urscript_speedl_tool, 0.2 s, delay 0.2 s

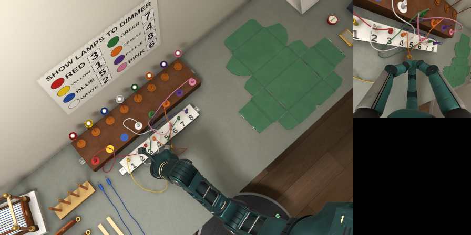R -37 1301 274, 6 82 57, 91 -28 31, 0, tips 0 -7 155, 5 3 154, -6 4 155. Base. Camera 2211, 0 96 30, 100 0 0

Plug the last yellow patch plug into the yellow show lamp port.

speedl(in_tool([0.008, 0.003, -0.011, 0.00, 0.00, 0.00]), a=5)
rq_move(228)
set_thumb([0.000, 0.000, 0.000])
set_index([0.000, 0.000, 0.000])
set_middle([0.000, 0.000, 0.000])
set_base([0.000, 0.000, 0.00])
